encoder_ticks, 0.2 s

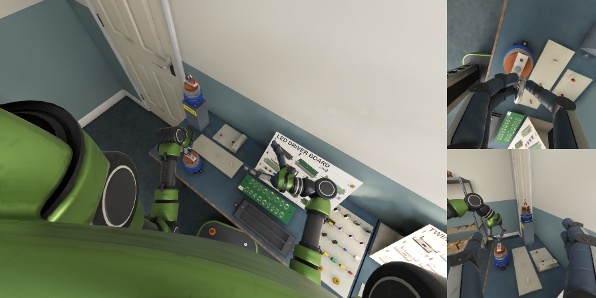R joints 4 -16 110 91 -102 4, 418 -12 398, 53 85 0, 85 -53 0, 126, tips 0 -75 146, 12 74 147, -12 74 147. L joints 20 -12 113 16 -63 156, 436 323 211, 1 0 -100, 100 -3 1, 10, tips 0 14 145, 12 -13 146, -12 -13 146. Torso joints 839. Camera 91 22 1025, 43 15 -89, 33 -94 0
2090,1870,3299,3082,891,2097,126,0,-75,146,12,74,147,-12,74,147,2278,1910,3334,2227,1326,3823,10,0,14,145,12,-13,146,-12,-13,146,839

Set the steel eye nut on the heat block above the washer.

2090,1870,3299,3082,891,2097,126,0,-75,146,12,74,147,-12,74,147,2288,1900,3338,2221,1332,3824,0,0,6,142,12,-5,142,-12,-6,144,839
